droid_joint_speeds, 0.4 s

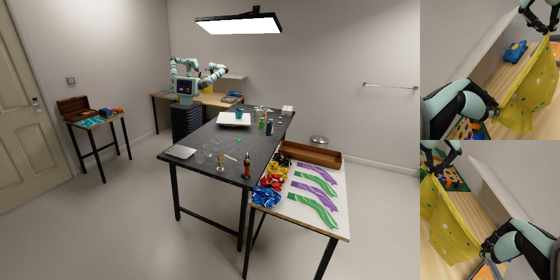R joints 120 65 -80 110 112 -88 89, 511 -99 1131, 0 0 -100, 98 22 0, 0, tips 12 29 105, 18 39 105, 4 41 105. L joints 149 63 -118 111 116 -61 79, 510 105 1130, 0 0 -100, -98 20 0, 0, tips 12 -33 105, 18 -41 105, 4 -39 106. Torso joints 209. Base. Camera -2101 -1455 1615, 79 42 -45, 47 -88 0

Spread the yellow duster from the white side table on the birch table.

[-0.01, -0.01, 0.00, -0.02, -0.01, 0.01, -0.02, 0.99, 0.000, 0.000, 0.000, 0.000, 0.000, 0.000, 0.000, 0.000, 0.000, -0.02, -0.01, 0.00, -0.03, 0.00, 0.01, -0.02, 1.00, 0.000, 0.000, 0.000, 0.000, 0.000, 0.000, 0.000, 0.000, 0.000, 0.000, -0.001, 0.000, 0.000]
